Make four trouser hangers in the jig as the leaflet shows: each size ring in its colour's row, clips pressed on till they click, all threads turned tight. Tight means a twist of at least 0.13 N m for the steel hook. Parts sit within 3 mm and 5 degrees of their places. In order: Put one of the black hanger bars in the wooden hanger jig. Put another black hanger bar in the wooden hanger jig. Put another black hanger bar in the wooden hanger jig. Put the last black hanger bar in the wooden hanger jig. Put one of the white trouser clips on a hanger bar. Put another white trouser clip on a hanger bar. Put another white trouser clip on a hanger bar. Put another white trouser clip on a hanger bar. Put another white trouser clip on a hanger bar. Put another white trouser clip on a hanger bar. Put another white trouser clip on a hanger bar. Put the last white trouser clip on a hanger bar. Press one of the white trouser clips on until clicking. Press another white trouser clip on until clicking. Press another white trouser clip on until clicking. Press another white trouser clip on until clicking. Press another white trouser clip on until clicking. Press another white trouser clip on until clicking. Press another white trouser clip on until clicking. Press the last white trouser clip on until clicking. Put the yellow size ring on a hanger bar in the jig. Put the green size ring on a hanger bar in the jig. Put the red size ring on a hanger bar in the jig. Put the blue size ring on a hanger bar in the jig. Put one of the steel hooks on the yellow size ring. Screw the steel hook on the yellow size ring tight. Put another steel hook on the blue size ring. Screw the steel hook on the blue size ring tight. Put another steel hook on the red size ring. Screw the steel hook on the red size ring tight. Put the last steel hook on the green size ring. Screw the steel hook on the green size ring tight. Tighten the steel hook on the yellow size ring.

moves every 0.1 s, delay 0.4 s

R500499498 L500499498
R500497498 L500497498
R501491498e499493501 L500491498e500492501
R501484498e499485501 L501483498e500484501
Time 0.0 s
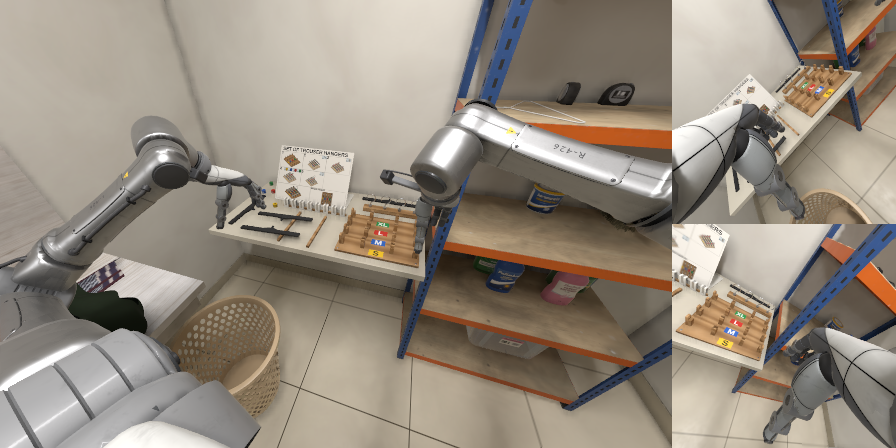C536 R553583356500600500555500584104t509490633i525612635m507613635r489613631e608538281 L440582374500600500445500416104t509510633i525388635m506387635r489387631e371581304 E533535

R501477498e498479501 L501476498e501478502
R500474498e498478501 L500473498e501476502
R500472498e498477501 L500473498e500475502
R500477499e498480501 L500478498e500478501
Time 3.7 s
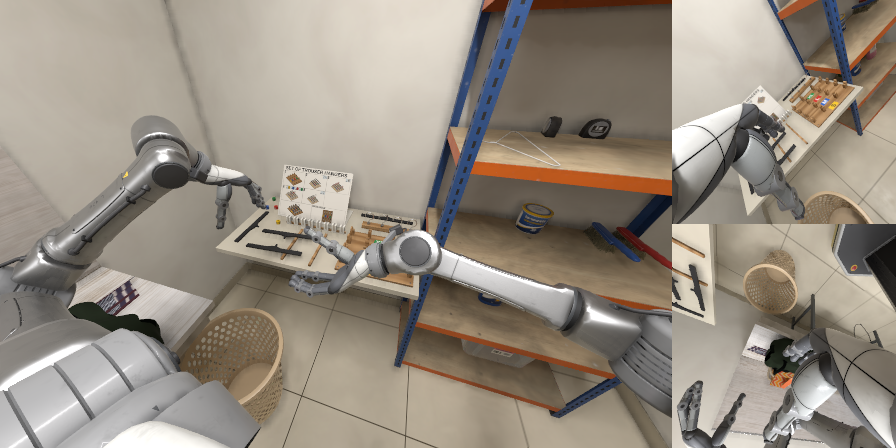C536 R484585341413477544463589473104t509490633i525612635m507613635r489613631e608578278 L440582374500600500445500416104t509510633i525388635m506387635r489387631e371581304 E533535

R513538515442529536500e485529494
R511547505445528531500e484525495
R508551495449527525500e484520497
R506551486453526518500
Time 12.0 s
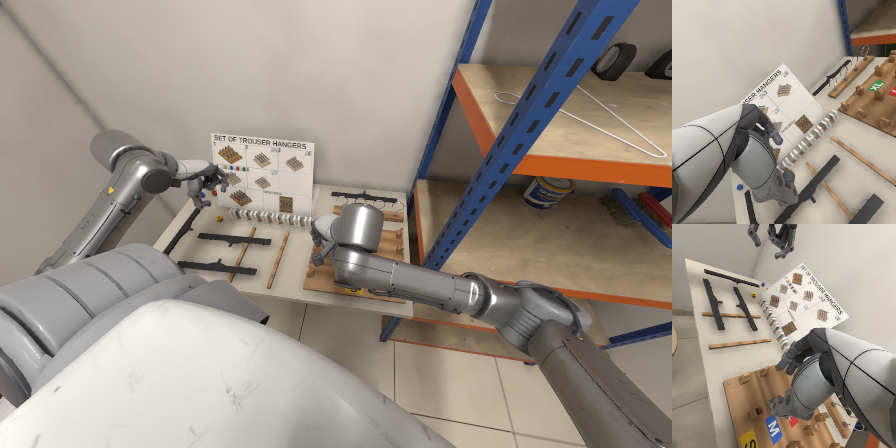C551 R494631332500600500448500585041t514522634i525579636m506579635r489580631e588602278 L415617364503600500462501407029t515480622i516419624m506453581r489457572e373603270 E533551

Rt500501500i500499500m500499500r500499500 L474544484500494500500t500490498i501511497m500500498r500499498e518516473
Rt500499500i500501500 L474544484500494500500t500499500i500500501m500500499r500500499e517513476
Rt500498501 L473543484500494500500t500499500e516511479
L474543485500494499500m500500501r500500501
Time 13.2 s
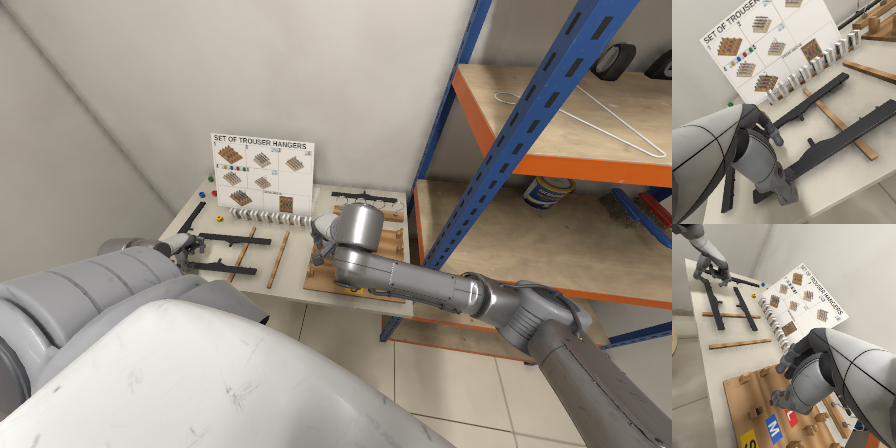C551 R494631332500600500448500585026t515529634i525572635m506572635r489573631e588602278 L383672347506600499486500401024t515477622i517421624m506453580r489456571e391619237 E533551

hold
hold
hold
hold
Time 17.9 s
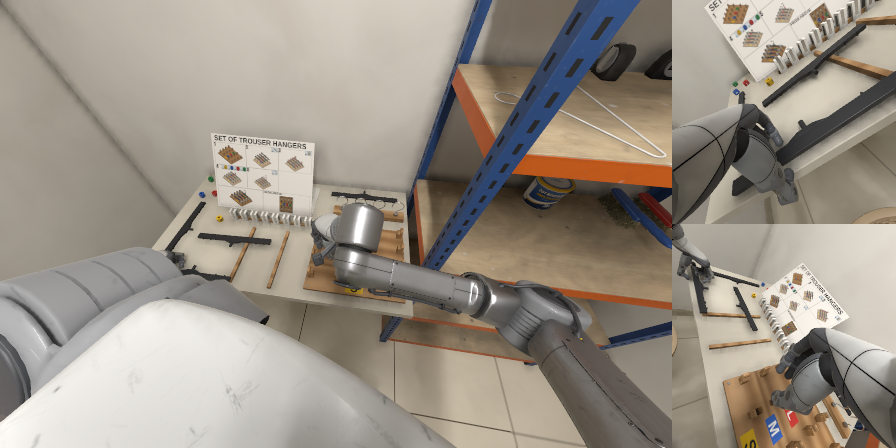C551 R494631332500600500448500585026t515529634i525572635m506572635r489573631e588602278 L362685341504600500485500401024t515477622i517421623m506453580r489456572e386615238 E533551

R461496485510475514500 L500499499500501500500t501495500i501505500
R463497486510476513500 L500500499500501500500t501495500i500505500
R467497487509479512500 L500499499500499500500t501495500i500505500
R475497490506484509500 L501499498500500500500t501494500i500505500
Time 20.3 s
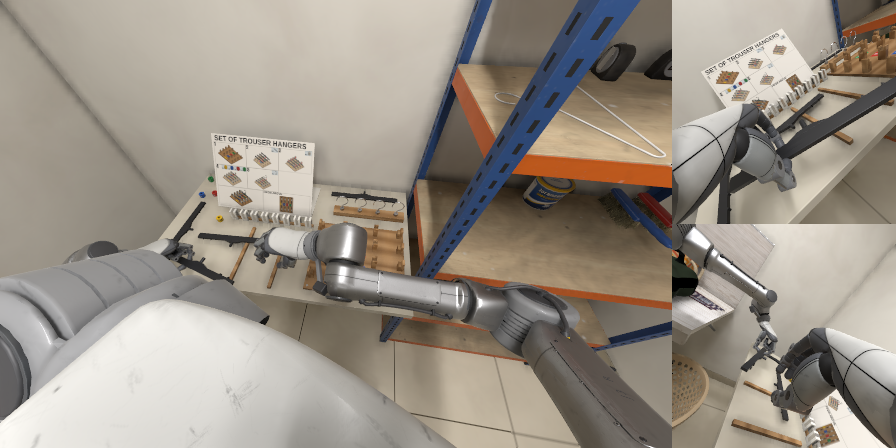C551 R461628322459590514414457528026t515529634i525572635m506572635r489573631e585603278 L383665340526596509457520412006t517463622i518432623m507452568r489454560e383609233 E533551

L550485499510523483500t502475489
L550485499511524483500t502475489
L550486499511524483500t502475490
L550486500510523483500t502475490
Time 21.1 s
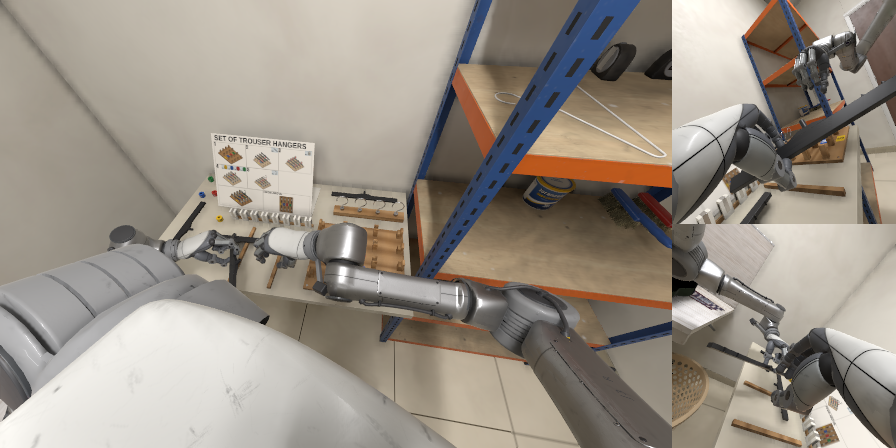C551 R461628321459590514414457528026t515529634i525572635m506572635r489573631e585603278 L426652339572569501435568466006t517463621i518432623m507452568r489453560e390622249 E533551

L535490500507515489500t502475489
L524492499505511492500t502475489
L515495498503507495500t502475490
L508497498t502475490
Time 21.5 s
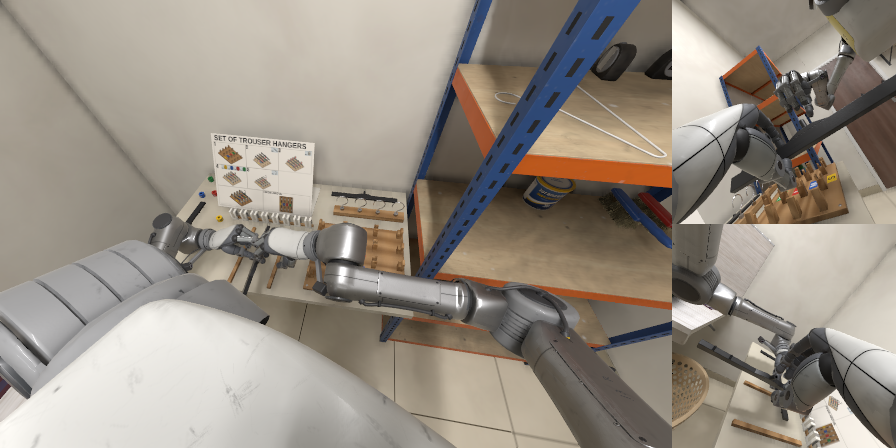C551 R461628321459590514414457528026t515529634i525572635m506572635r489573631e585603278 L448646338584552484447585497006t517463621i518432623m507452568r489453560e398629265 E533551

L503498499500501499500t502475489
Lt502475489
Lt502475489
Lt502475489
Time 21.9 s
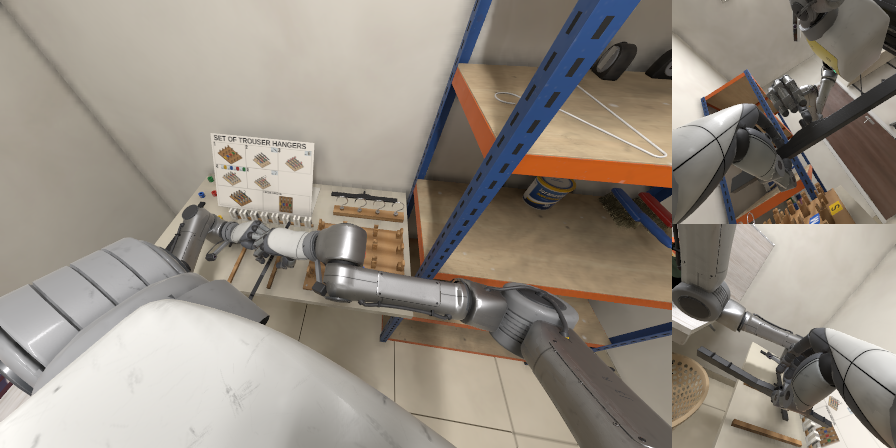C551 R461628321459590514414457528026t515529634i525572635m506572635r489573631e585603277 L459642338586543473459590513006t517463621i518432623m507452568r489453560e404633274 E533551

Lt502475489
Lt502475489
Lt502475490
Lt502475490
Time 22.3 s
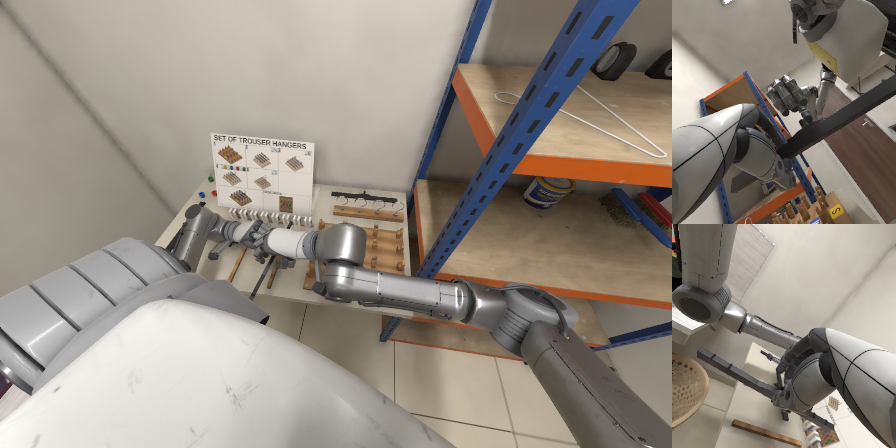C551 R461628321459590514414457528026t515529634i525572635m506572635r489573631e585603278 L460642338586542472460591513006t517463621i518432623m507452568r489453560e405633274 E533551

L501499498t502475490
Lt502475489
L500499498t502475489
L500499498t502475489
Lt502475489
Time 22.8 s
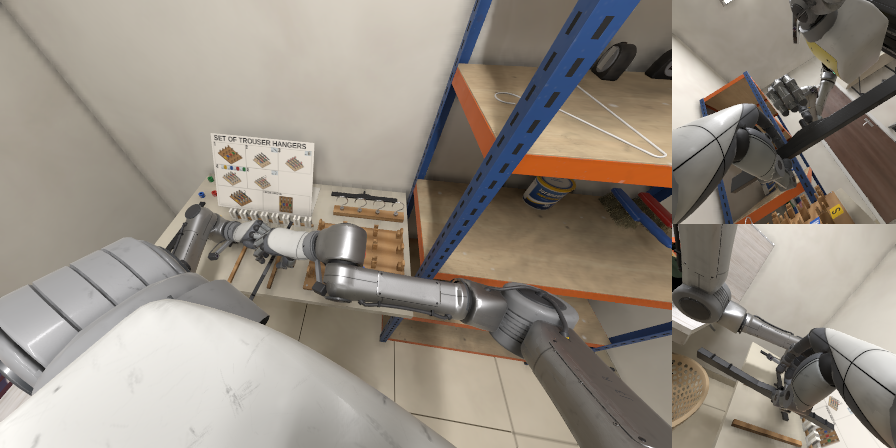C551 R461628321459590514414457528026t515529634i525572635m506572635r489573631e585603278 L460642338586542472460591513006t517463622i518432623m507452568r489453560e405633274 E533551

R498504499501499500500 Lt502475489
R495512501502498501500 Lt502475489
R493517502502498501500 Lt501475489
R492517502 Lt501475490
R492515501501499500500 Lt501475490
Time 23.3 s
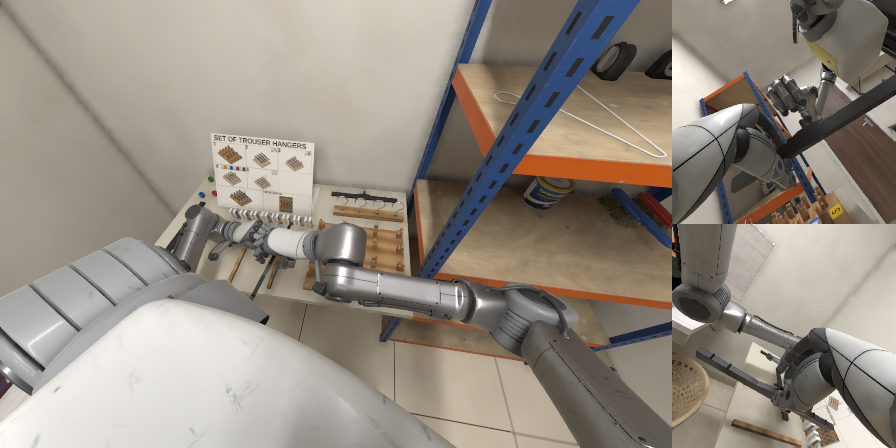C551 R460628321459590514414457528026t515529634i525572635m506572635r489573631e585603278 L460642338586542472460591513006t517463621i518432623m507452568r489453560e405633274 E533551

R493515501 Lt501475489
R495510500 Lt501475489
R498504499 Lt501475489
Lt501475489
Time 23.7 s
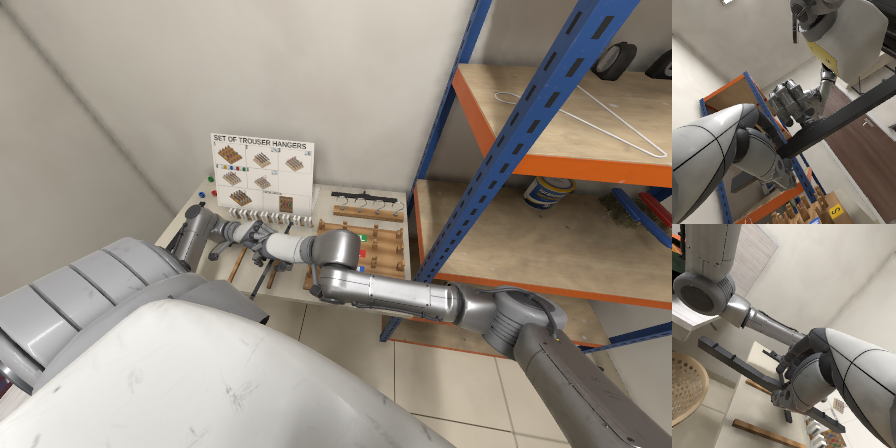C551 R457635322458589514414455525026t515529634i525572635m506572635r489573631e582605277 L460642338586542472460591513006t517463622i518432623m507452568r489453560e405633274 E533551

Lt501475489
Lt501475489
Lt501475490
Lt501475490
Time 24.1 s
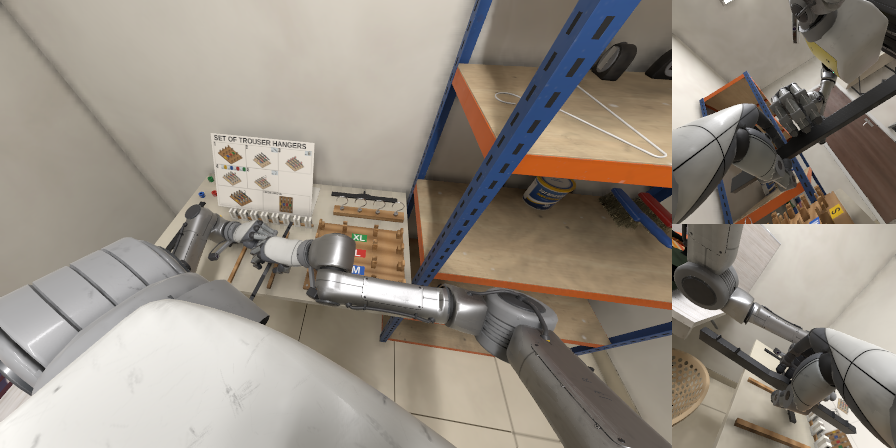C551 R455639323458589515414455524026t515529634i525572635m506572635r489573631e580607277 L460642338586542472460591513006t517463621i518432623m507452568r489453560e405633274 E533551

Rt501504500i500496500m500496500r500496500 Lt501475489
R500499499500501500500t501506500i500493500m500493500r500493500 Lt501475489
Ri500495500m500495500r500495500 Lt501475489
R501499498500500500500t501505500i500494500m500495500r500495500 Lt501475489
R501499498t501504500i500495500m500495500r500495500 Lt501475489
Rt500501500i500499500m500499500 Lt501475489
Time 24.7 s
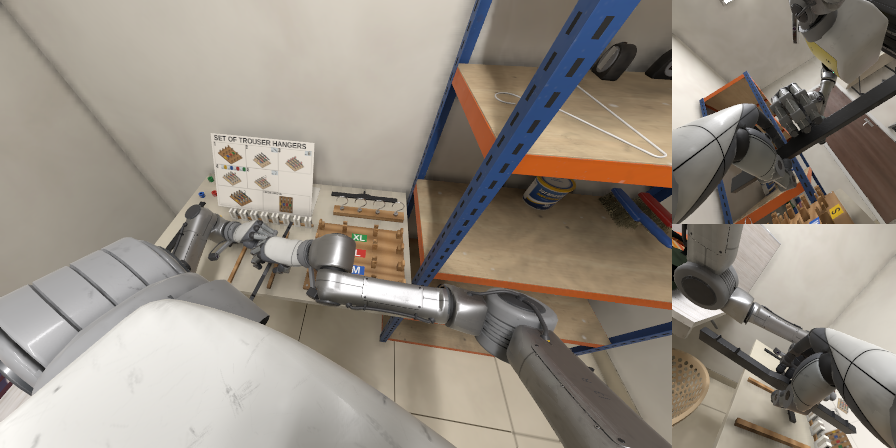C551 R455639323458589515414455524025t515530634i525571635m506571635r489572631e580607277 L460642338586542472460591513006t517463622i518432623m507452568r489453560e405633274 E533551

Rt501510497i499494498m500497499 Lt501475490
Rt502523491i498487495m500493497r500497500 Lt501475490
Rt504534484i497481492m500489495r500495498 Lt501475490
Rt504534483i497480491r500493497 Lt501475489
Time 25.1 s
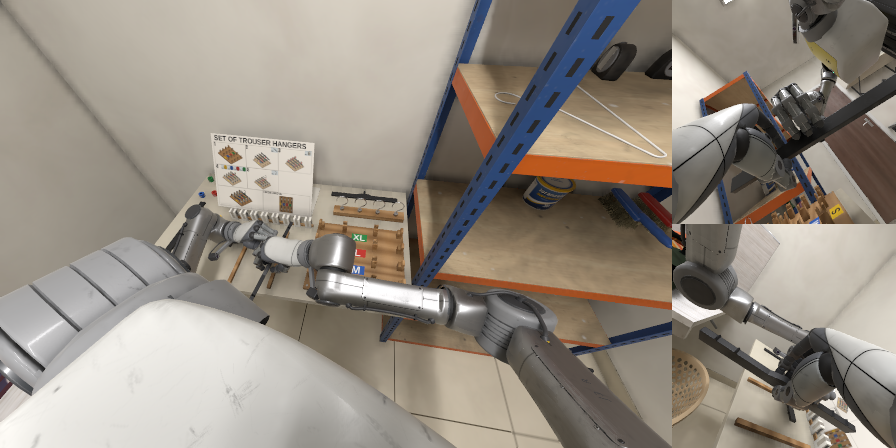C551 R456639323458589515414455525010t516537634i525563636m506564636r489564631e580607276 L460642338586542472460591513006t517463621i518432623m507452568r489453560e405633274 E533551

Rt503532485i497481492 Lt501475489
Rt503529487i498482493m499491496r500495498 Lt501475489
Rt502526488i498484493m499492496 Lt501475489
Rt501520492i499488495m499494497r500496499 L500499499501500500500t500487496i502513495
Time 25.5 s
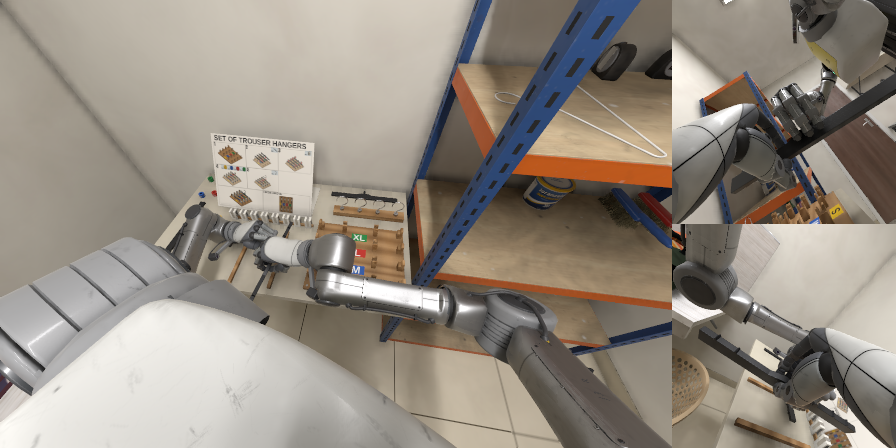C551 R456639323458589515414455525004t517541633i524561635m507562635r489562632e579607277 L460642338586542472460591513006t517463622i518432623m507452568r489453560e405633274 E533551

Rt501516494i499491496m499495498r500497499 Lt500500501i500501500
Rt500513495i500492497m500496498 Lt500501500i500499500
Rt500512496i499493497
Rt500512496i499492497 Lt500500499i500500499
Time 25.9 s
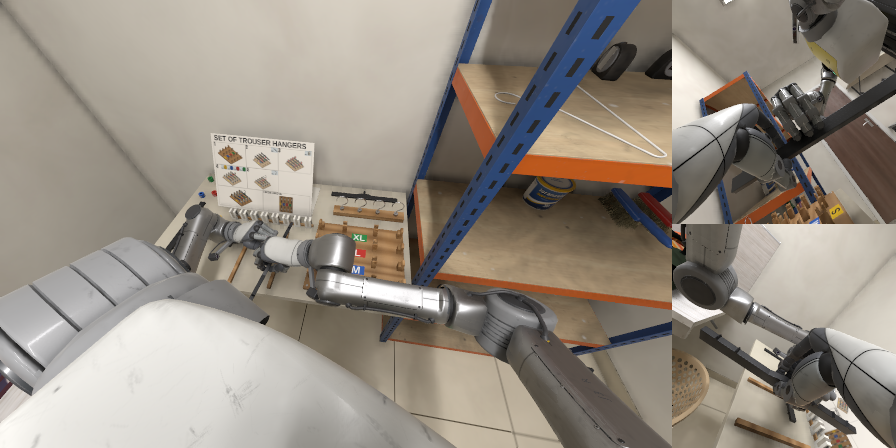C551 R455639323458589515414455524004t517541633i524561635m507562635r489562631e579607277 L460642338586542472460591513006t517463622i518432623m507452568r489453560e405633274 E533551

Rt501517494i498490496 Lt500501499i500500499
Rt501521492i499489496m499495498 L494496500t499505499i499496499m500500501
Rt501522492i498488496m499494498r500496499 L483491504t498511500i499491500m500501506r500502505
Rt501521491 L477487508500499501500t498511500i499490500
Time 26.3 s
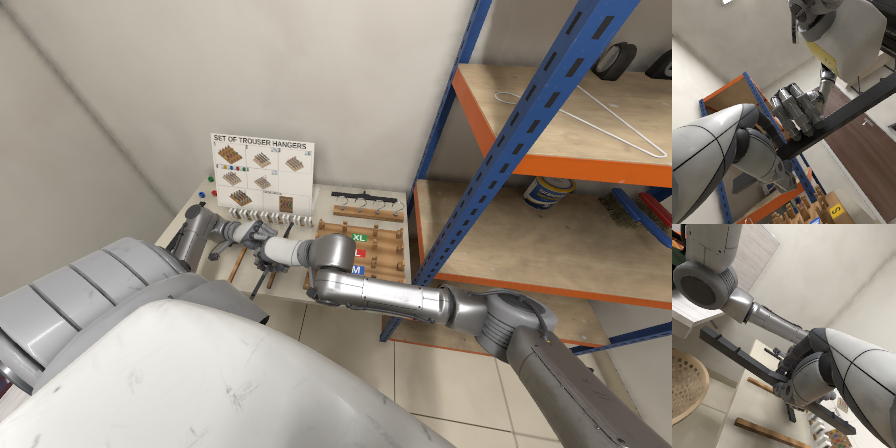C551 R456639323458589515414455525005t517540634i524561635m507562635r489561631e580607277 L460642338586542472460591513009t517466622i518430623m507452568r489453560e405633274 E533551

Rt501520492i498487495 L477487513500497503500t499507501i499495501m500500507r500501506
R505501500499503499500t501518493i499488495 L484489519500493506500i500500501m500500506r500501506
R514505501497510498500t500516494i499490496m500496498 L494492528499488511500m500500505r500501505
R526509502495518497500t500514495i498491497 L502493536499484515500i500501500r500501504
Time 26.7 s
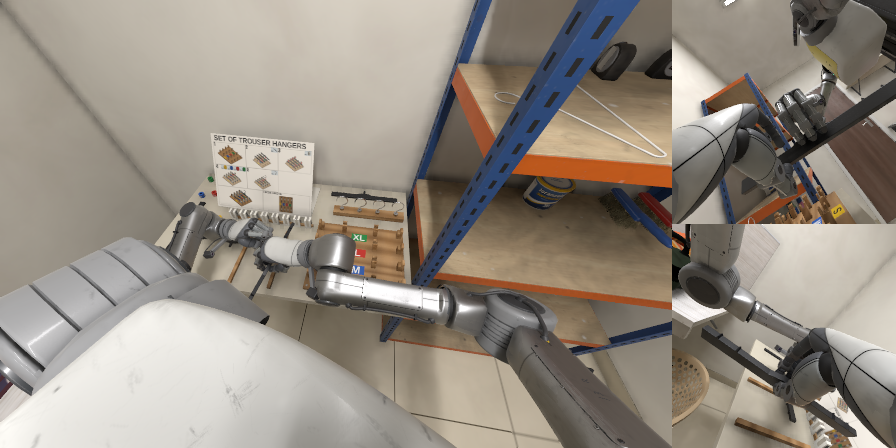C551 R455639323458589515414455525005t517541634i525562635m506562635r489561631e579607277 L455640340586542473460591513019t516473622i517423623m507453572r489454563e403632275 E533551

R536512504493525496500t500513495i498492497m500497498 L505493542500481518500m500500502r500501502e489490508
R543515505491529495500t500513496 L506494545500478520500
R544516506491531494500t500512496 L506495547500477521500
R544517507491532493500t500516494i499490496 L506495546501478520500
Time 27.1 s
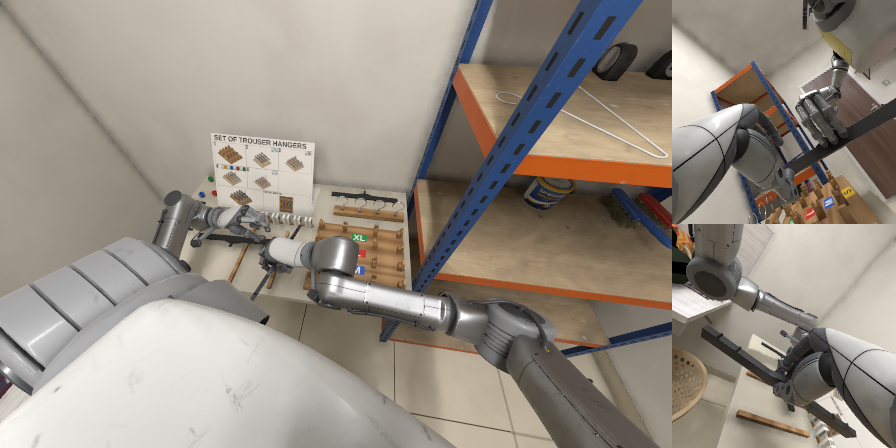C551 R460641324461591516416458534005t517540634i525561635m506561635r489561632e580611273 L450637350583552483448585506024t515477622i517421624m507453579r489456570e399628278 E533551

R545517508490532493500t500518493m500496498e488520475 L507496543501479519500
R545517508490533494500t500518493i499490496e487515480 L506496536501482515500
R545517508491533494500t500519493i498489496m500495498 L505495526501487511500
R542515507491530493500t500519493 L503496515502492507500
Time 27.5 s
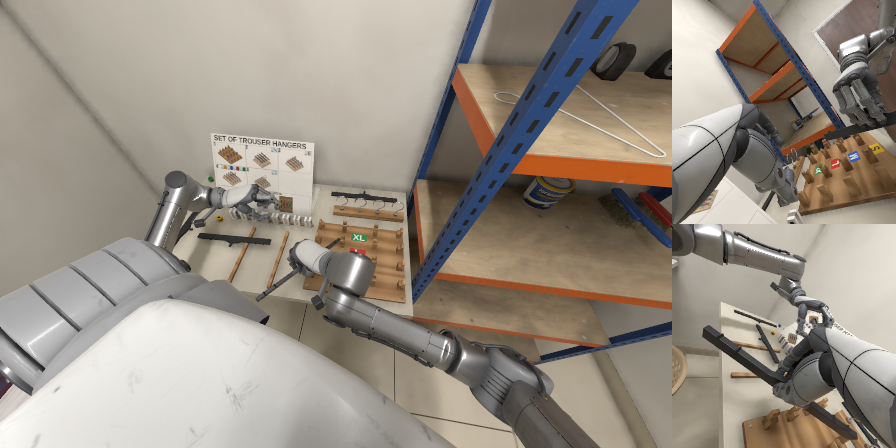C551 R478647327475595517436471571005t517540634i524561635m506561635r489560631e580626257 L451636372566575505426566486024t515477622i517421624m507453580r489457571e394624283 E533551

R537514506492526494500t500519493 L501498505502496503500
R529510504494521495500t500518493
R521507503496515496500t500517494
R516505502497511497500t500517494m500496498
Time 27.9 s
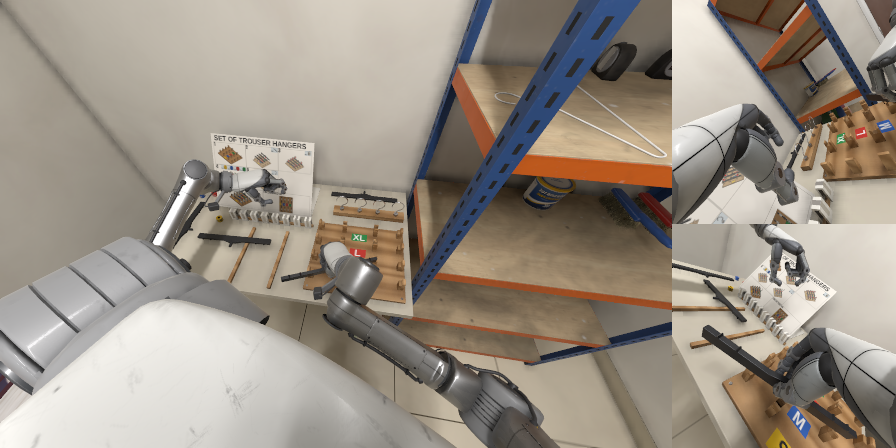C551 R497655331489599510475487596005t517540634i525561635m506561635r489560631e575633246 L452635386548586517420551469024t515477622i517421624m507453580r489457571e392620288 E533551

R514505502497510497500t500516494i499490496
R512506502497509498500t499516494
R510507501498507498500t499516495m500497499
R507506500499505499500t499516495
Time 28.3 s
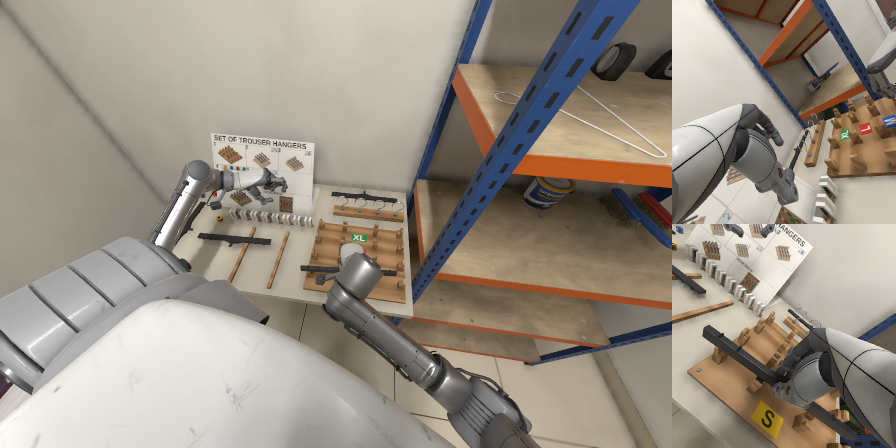C551 R509660333497600503501497600005t517540634i525561635m506561635r489560631e570636244 L452635387546586519420550468024t515477622i517421624m507453580r489457571e392620289 E533551

Rt499516495i498491497
Rt499515495i498492497
Rt499513496i499493498
Rt499510496i499493497m500498499
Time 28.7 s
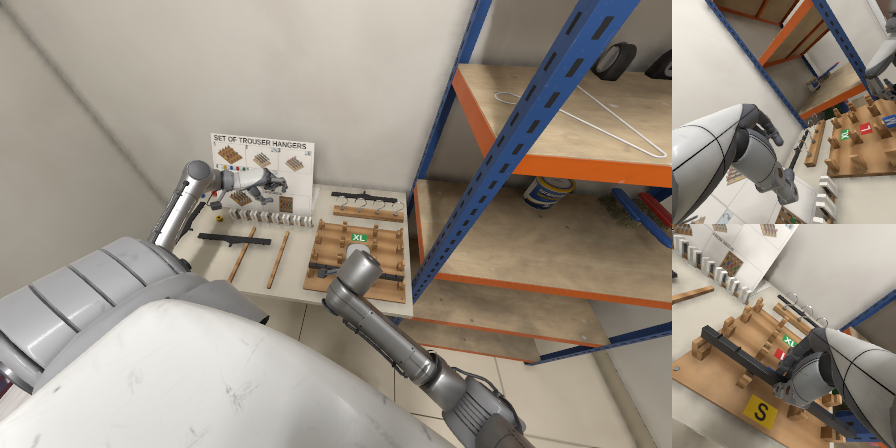C551 R514663333500600500513500599005t517540634i525561635m507561635r489560631e567636244 L452635387546586519420550468024t515477622i517421624m507453580r489457571e392620288 E533551

Rt498509497i499494498r500498499
Rt498507497i499495498m500499499
Rt498510497i499495498
R501499498500499500500t499514495i499492497m500497499
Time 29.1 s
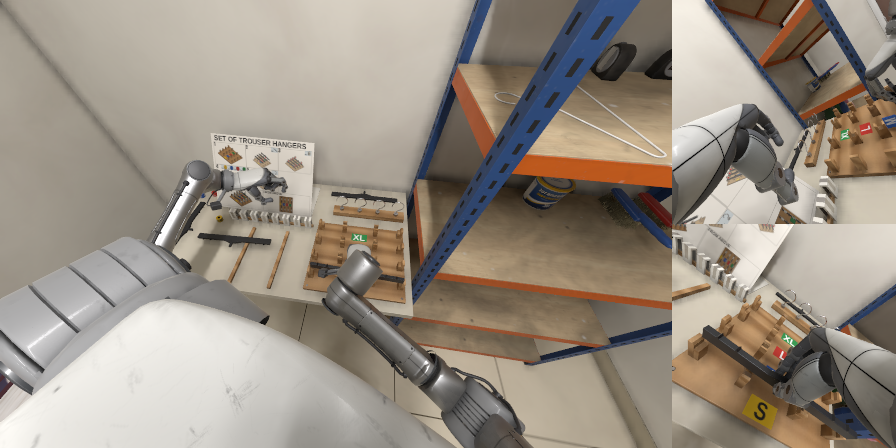C551 R514663334500600500514500599005t517540634i525561635m507561635r489560631e567636244 L452635387546586519420550468024t515477622i517421624m507453580r489457571e392620288 E533551

R501500499499497500500t500519493i499490496m500496499r500497499
R501501499499496501500t500522492i498488495m499495498e507497504
R501504499499497501500t500521492
R501507498t500519493i498489496
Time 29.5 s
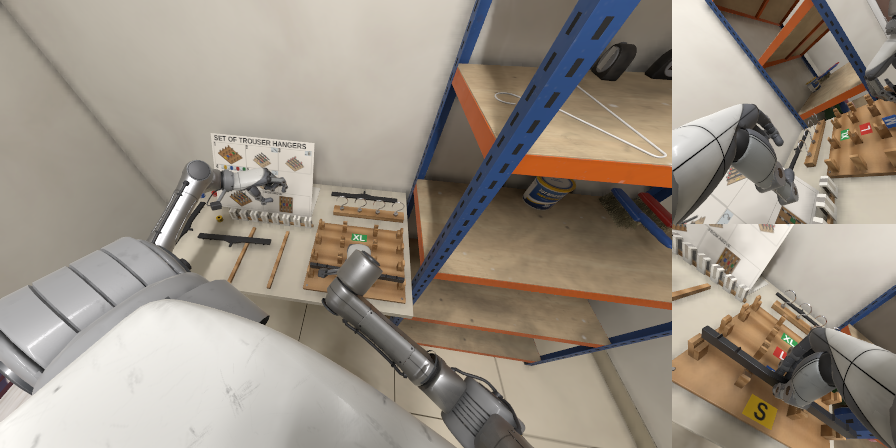C551 R514663334500600500514500599006t517539634i525561635m507562635r489560631e567636244 L452635387546586519420550468024t515477622i517421624m507453580r489457571e392620288 E533551

R500507498t499518493
R500507498t499518494
R500507498t499517494m500496499
R501506499t499516494i499490496
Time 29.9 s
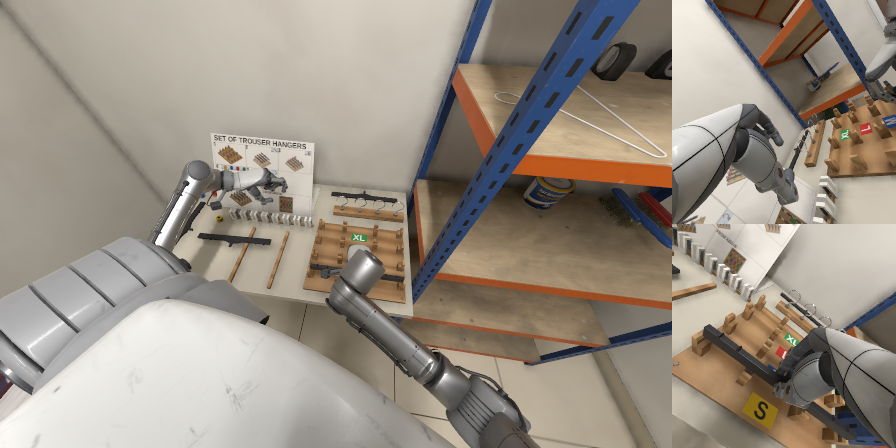C551 R514665334499600498510502599005t517540634i524561635m506561635r488560631e569635245 L452635387546586519420550468024t515477622i517421624m507453580r489457571e392620288 E533551

R501504499t499515495m500497499
R500503498t498513495i499492497
R500501498t498511496i499493498m500498499
Rt498510497i499494498m500499499r500498499
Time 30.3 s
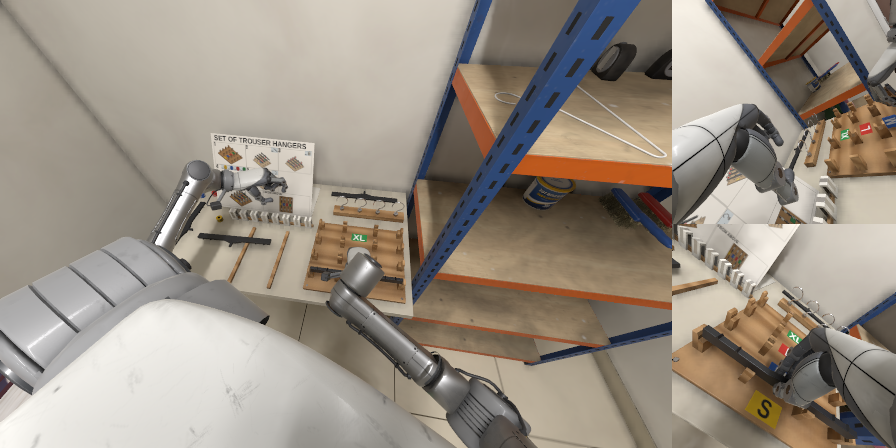C551 R514668334499600498510502600005t517540634i525561635m506561635r488560631e569636243 L452635387546586519420550468024t515477622i517421624m507453580r489457571e392620288 E533551

Rt498511496
Rt498512496i498493497m500498499
Rt498514495i498492497
Rt499517494i498490496m500497499
Rt499520492i499488495m500496498r501497499
Rt499521492m500495498 Le487487502
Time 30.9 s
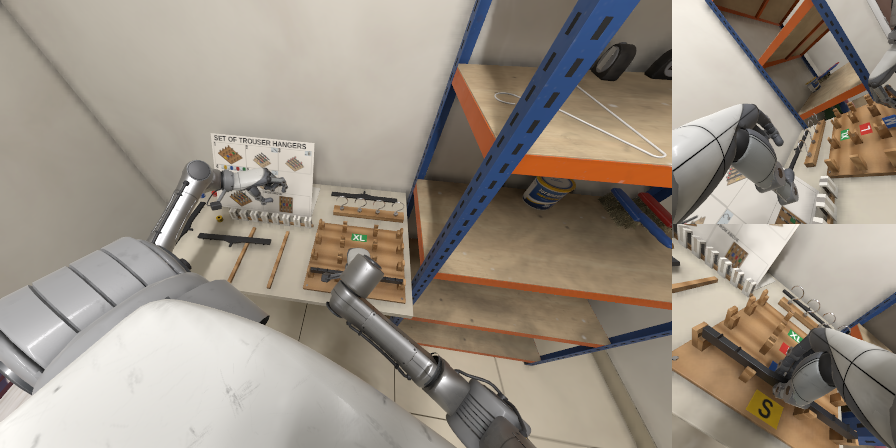C551 R514669334499600498510502600006t517539634i524561635m506561635r488560631e569636243 L452635387546586519420550468024t515477622i517421624m507453580r489457571e392620289 E533551

Rt499520492 Le475474503
Rt499521492r500497499 L500499498e472468505
Rt499521492 L500499498500500500500e474467506
Rt499520493m500496499 Le479470507
Rt499519493i498489496
Rt499518493m500497499
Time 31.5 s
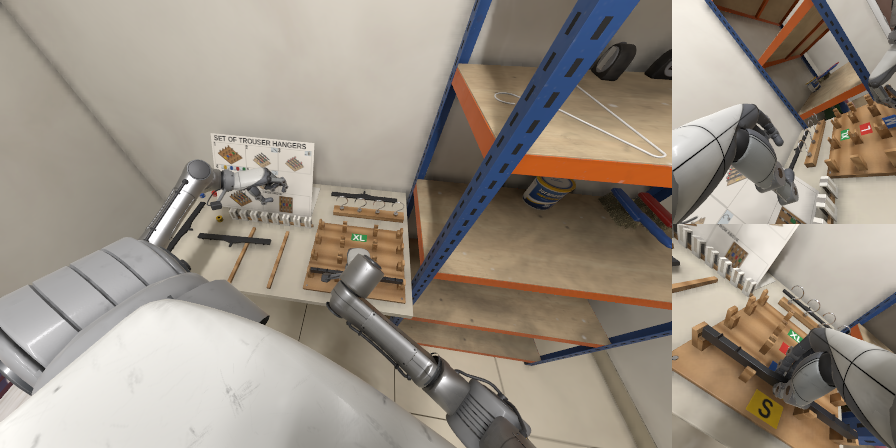C551 R514669334499600498510502600005t517540634i525561635m506561635r489560631e569636243 L452635387546587519419550468024t515477622i517421624m507453580r489457571e386615289 E533551

Rt498517494i498490497
Rt498515495i498491497r500498499
Rt498514495i498492497m500498499
Rt498509497i499495498m500499499r500499499 L498500498499498501500
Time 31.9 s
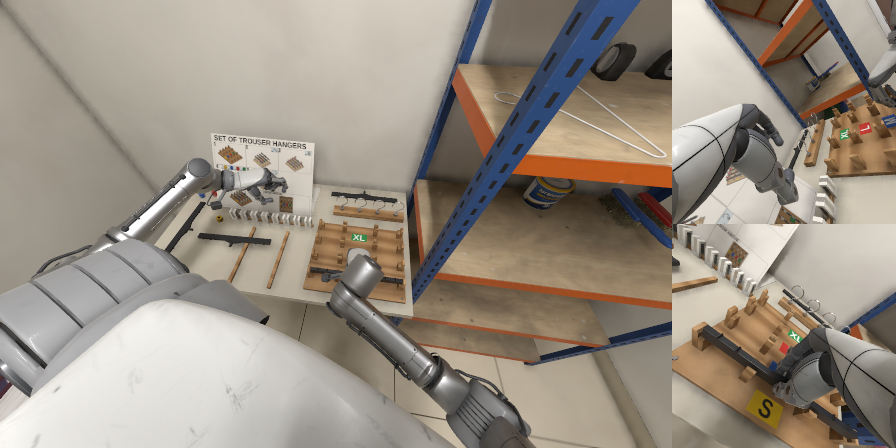C551 R515669334499600498510502599005t517540634i525561635m506561635r489560631e569636243 L453635387546587519419550468024t515477622i517421624m507453580r489457571e378603291 E533551

R500500499500501500500t500502500i500499500m500499500r500499500 L490505497498495502500
Rt500499500i501500500m500501500r500501500 L480511495496490503500
Ri500501500 L469517494493485504500
R500500498500499500500i500501500m500501500r500501500 L462522493491482505500
R501500498500500500500t500500499i500501500m500502500r500502500 L459524493491480505500
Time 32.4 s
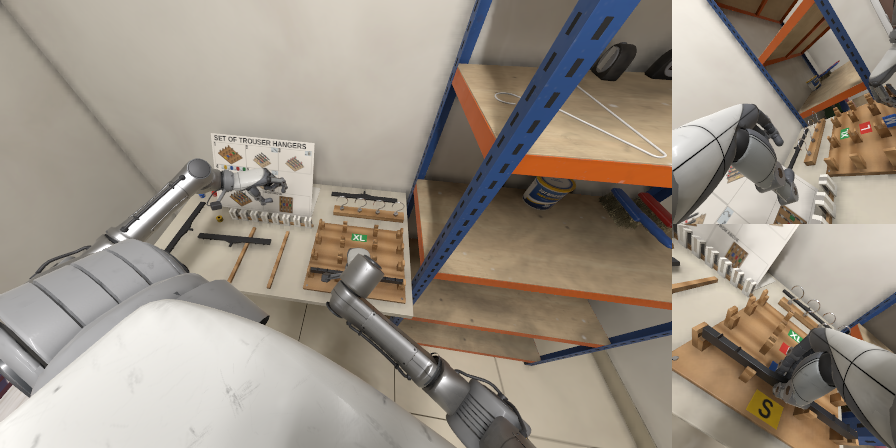C551 R515669334499600498510502599006t517539634i525561635m507561635r489560631e569636243 L452636387545587519420549466024t515477622i517421624m507453580r489457571e378603290 E533551

R501495499t500497500i500504500m500504500r500504500 L457524493491479506500
R500480499t499492500i500509500m500508500r500509500 L457525493491479507500
R502464499500498500500t499492500m500508500r500509500 L457526493491479507500
R507453500501494500500t499495500e511489517 L457525493491479506500
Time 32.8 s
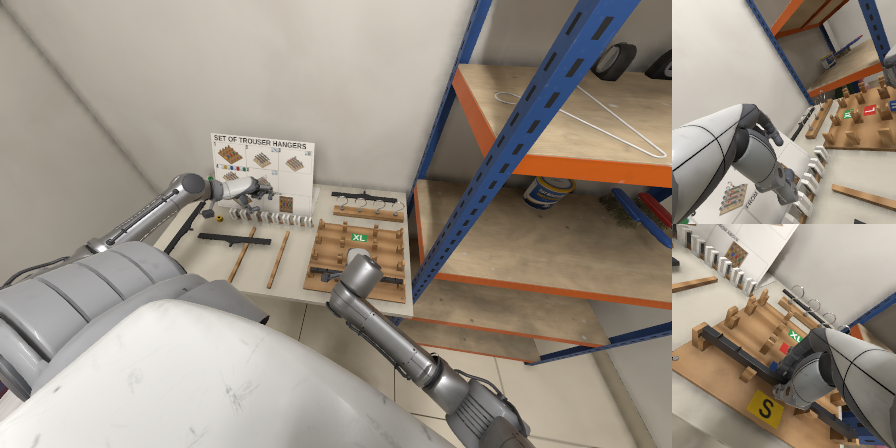C551 R515670334499600498510502599009t516538634i525563636m507563635r489561631e569636243 L437644385536592518427539444024t515477622i517421624m507453580r489457571e373600282 E533551

R514449502501490499500 L457525493491479506500
R522449504501485499500e532480523 L458525493490479507500
R525455505500482500500e548470526 L460524494491480507500
R522465504500484500500e550466524 L465521495492483506500
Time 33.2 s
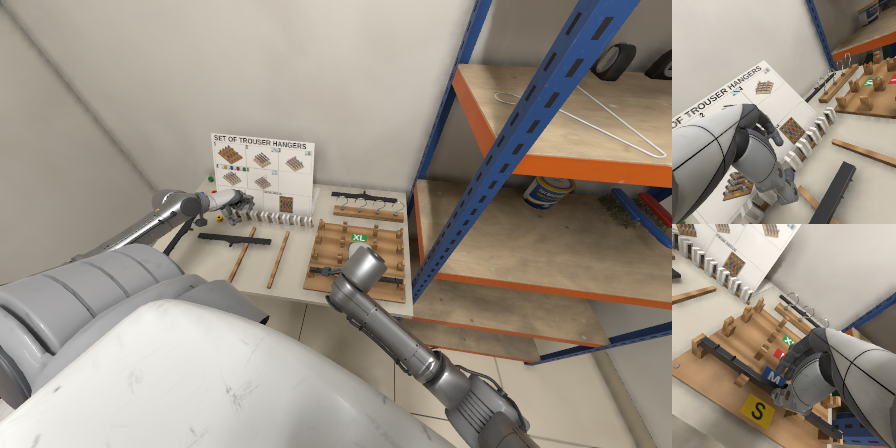C551 R515659334499600498508502600024t515530634i525571636m507571635r489571631e569635245 L418656383523596514446524420024t515477622i517421624m507453580r489457571e371598274 E533551

R516475502501489500500e538471517 L471518495494486505500
R507487500500495500500e519484509 L477516496495489504500
L482516497496492503500
R500499499500500500500 L488518498498495502500
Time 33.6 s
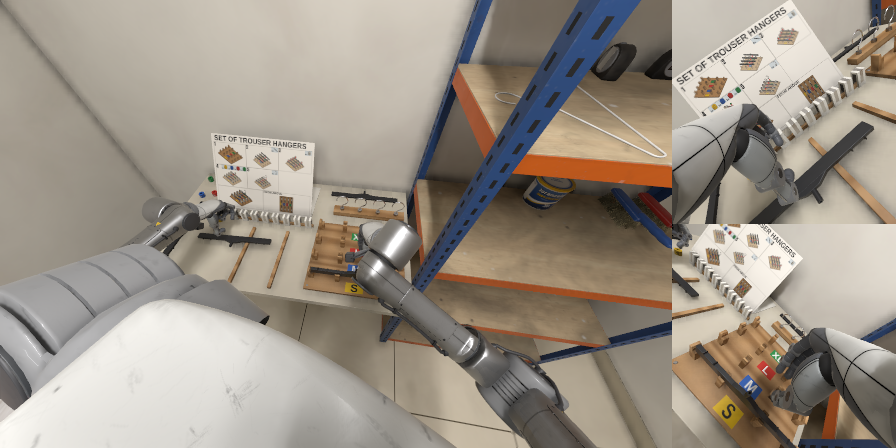C551 R524639336500600500486500599026t515530634i525572636m507572635r489572631e583627254 L400666380512599505470508405024t515477622i517421624m507453580r489457571e373603268 E533551

L495517498499497502500
L500509498
hold
R501499498
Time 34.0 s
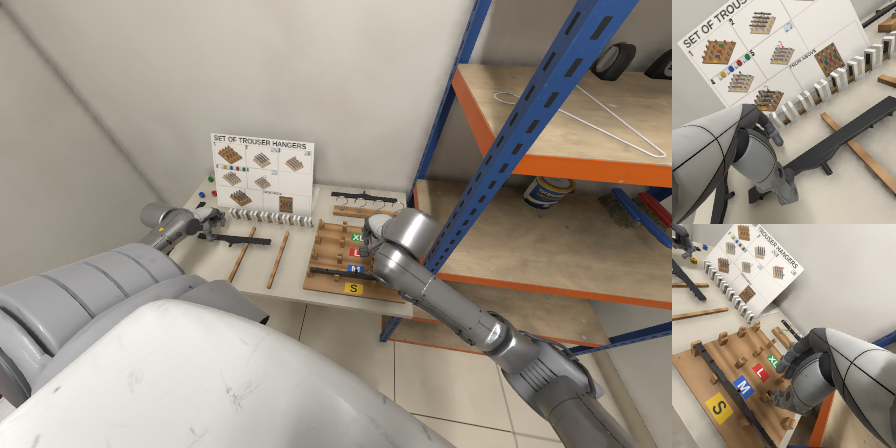C551 R526635337500600500479500598026t515530634i525572636m507572635r489572631e593619258 L390674379507600499484500401024t515477622i517421624m507453580r489457571e376607268 E533551

hold
hold
L500499499
L500499499
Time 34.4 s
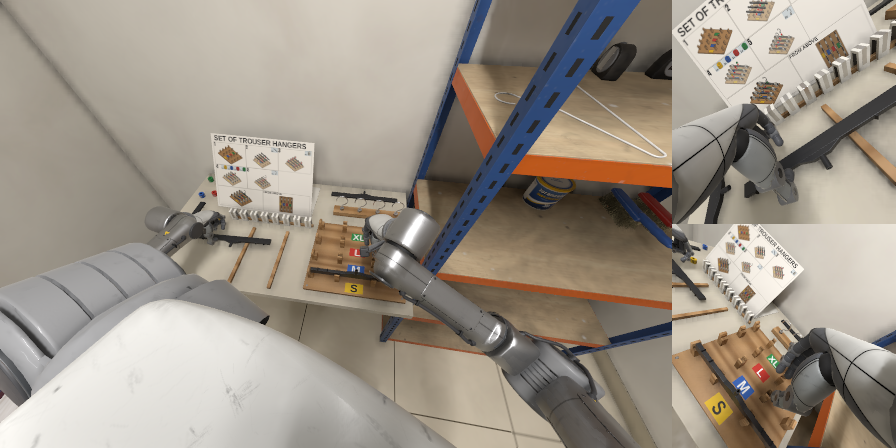C551 R527635337500600500479500598026t515530634i525572636m507572635r489572631e593619258 L390678378506600499486499401024t515477622i517421624m507453580r489457571e378610268 E533551

hold
R501500499
L500498499
hold
L500499499
hold
L501501499
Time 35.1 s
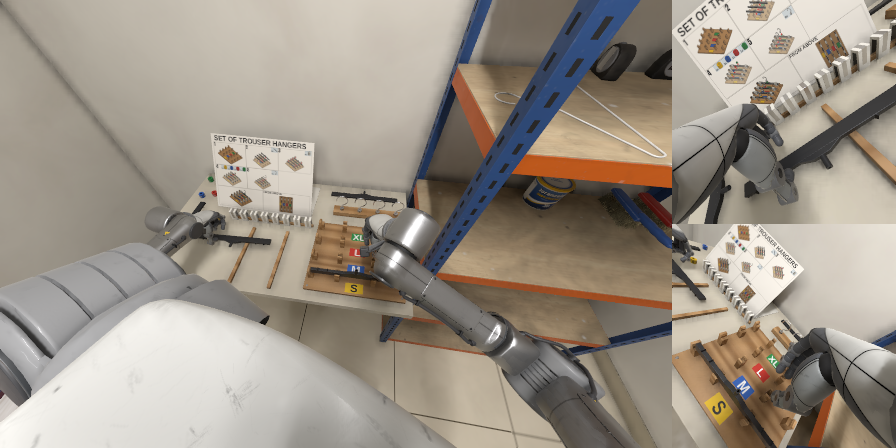C551 R527635337500600500479500598026t515530634i525572636m507572635r489572631e593619258 L390678378506600499486499401024t515477622i517421624m507453580r489457571e378610268 E533551

L501506499
L500512499501500499500
L500513499
L501510499500500500500
L501506499
